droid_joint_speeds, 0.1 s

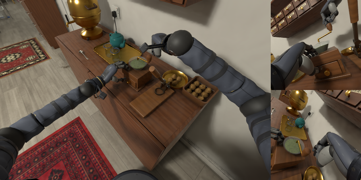R joints 66 27 -57 105 27 -77 48, 643 -69 212, 37 9 -93, 90 23 38, 0, tips 21 44 81, 18 48 125, 6 44 74, -10 40 66, -22 39 60. L joints 35 41 -51 92 7 9 57, 632 72 87, 51 -66 -55, -53 27 -80, 45, tips 15 -18 124, 21 -76 125, 4 -79 125, -13 -80 122, -27 -79 109. Torso joints 658. Camera 136 -17 548, 64 5 -77, 6 -100 -2

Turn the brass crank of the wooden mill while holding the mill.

[0.00, 0.00, 0.00, 0.00, 0.00, 0.00, 0.00, 1.00, 0.000, 0.000, 0.000, 0.000, 0.000, 0.000, 0.000, 0.000, 0.000, 0.000, 0.000, 0.000, 0.000, 0.000, 0.000, 0.00, 0.00, 0.00, 0.00, 0.00, 0.00, 0.00, 0.69, 0.000, 0.000, 0.000, 0.000, 0.000, 0.000, 0.005, 0.016, 0.000, 0.000, 0.000, 0.000, 0.000, 0.000, 0.000, 0.000]
